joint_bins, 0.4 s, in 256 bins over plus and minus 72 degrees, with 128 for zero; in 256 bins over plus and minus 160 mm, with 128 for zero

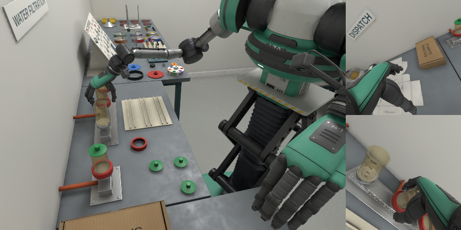R joints 10 40 1 97 24 -68 19, 510 -437 90, 0 -10 -100, 97 -26 2, 66, tips 15 6 124, 21 87 125, 3 87 125, -12 88 122, -27 87 109. L joints 102 82 -93 130 66 -69 52, 440 270 287, 1 0 -100, -100 0 -1, 96, tips 15 12 123, 21 -106 124, 4 -106 125, -13 -107 122, -28 -104 102. Torso joints 327. Camera 714 330 585, -48 -64 -60, -82 57 3

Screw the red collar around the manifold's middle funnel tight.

139 143 122 100 205 130 21 175 128 128 128 128 128 128 128 128 128 128 128 128 128 130 128 128 128 128 128 128 128 128 255 128 128 128 128 128 128 128 128 128 128 128 128 128 128 128 128
